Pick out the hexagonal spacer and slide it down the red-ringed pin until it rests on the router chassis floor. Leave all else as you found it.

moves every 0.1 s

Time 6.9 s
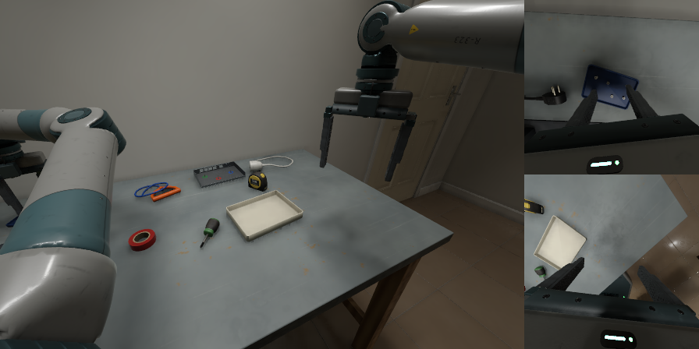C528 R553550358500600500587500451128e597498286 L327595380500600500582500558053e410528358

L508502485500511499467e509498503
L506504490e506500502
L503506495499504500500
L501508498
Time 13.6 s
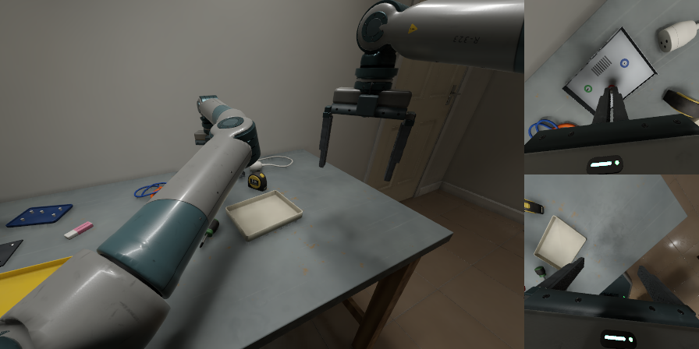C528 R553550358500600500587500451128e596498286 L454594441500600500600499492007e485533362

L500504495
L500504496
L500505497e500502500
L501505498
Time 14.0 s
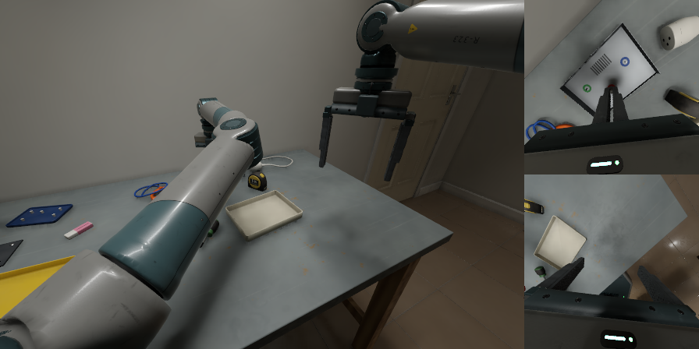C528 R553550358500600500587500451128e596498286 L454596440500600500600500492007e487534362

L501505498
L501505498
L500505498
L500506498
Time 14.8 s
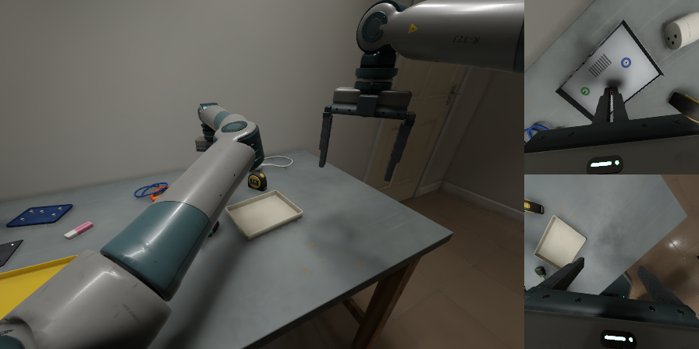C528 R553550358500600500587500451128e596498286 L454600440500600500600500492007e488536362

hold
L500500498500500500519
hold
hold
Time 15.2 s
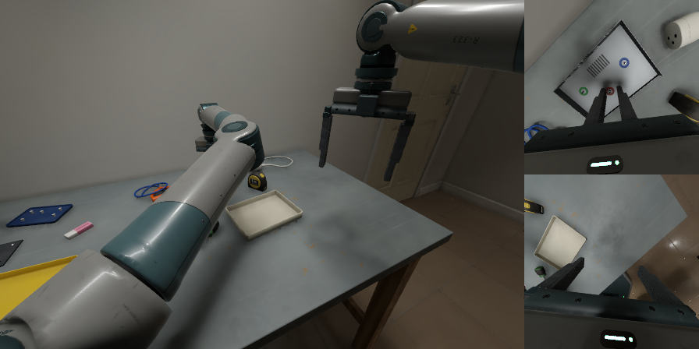C528 R553550358500600500587500451128e596498286 L454600440500600500600500492025e488536362

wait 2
L501495499
L501489499
L500476499
L500463498
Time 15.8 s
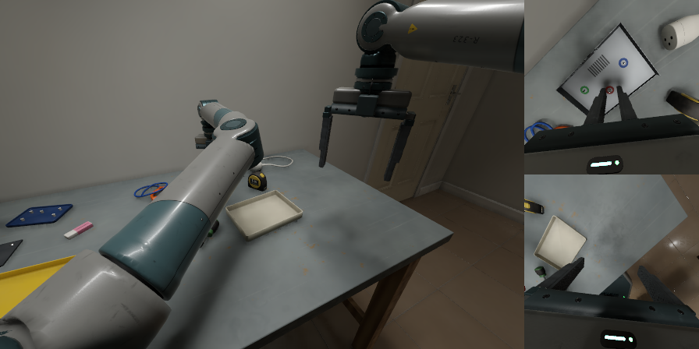C528 R553550358500600500587500452128e596498286 L454596440500600499600500492026e487534362

L500452498
L501448498
L500452499
L500461498
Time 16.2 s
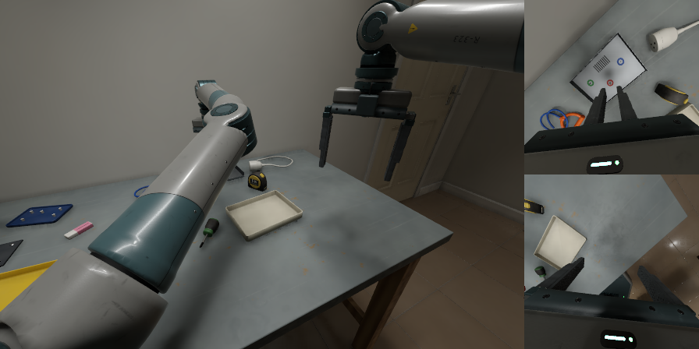C528 R553550358500600500587500451128e596498286 L454582440500600500600500492026e483526361

L500475498
hold
hold
hold
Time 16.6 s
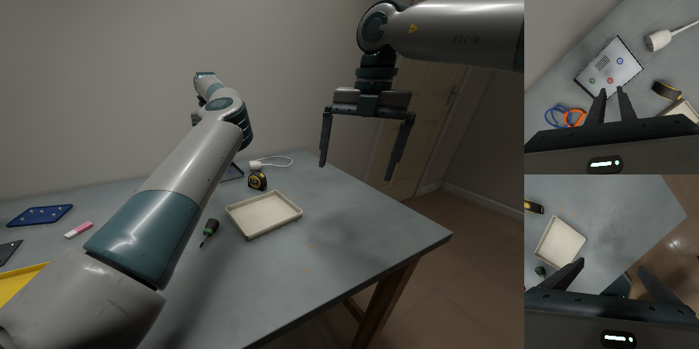C528 R553550358500600500587500451128e596498286 L454576440500600499600500492026e481523361

hold
hold
hold
hold
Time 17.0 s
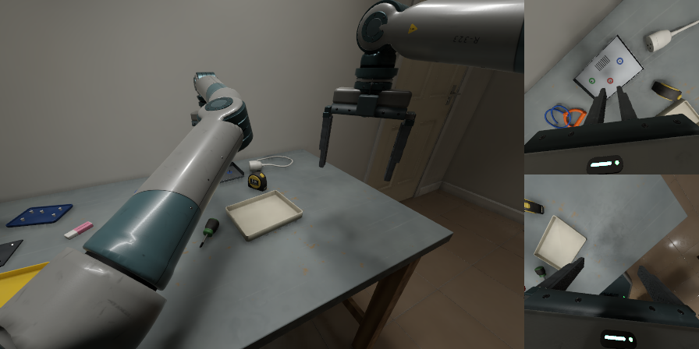C528 R553550358500600500587500451128e596498286 L454576440500600499600500492026e481523361

hold
hold
hold
hold
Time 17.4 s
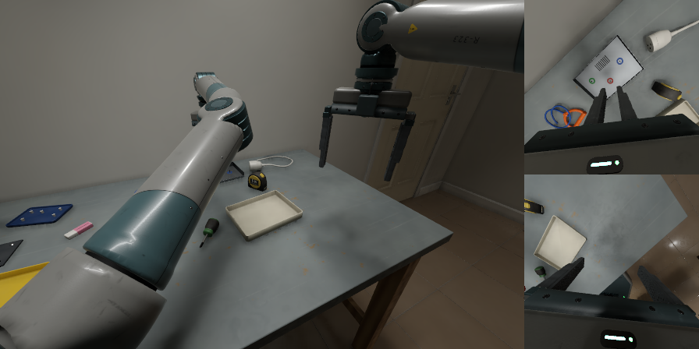C528 R553550358500600500587500451128e596498286 L454576440500600499600500492026e481523361

done
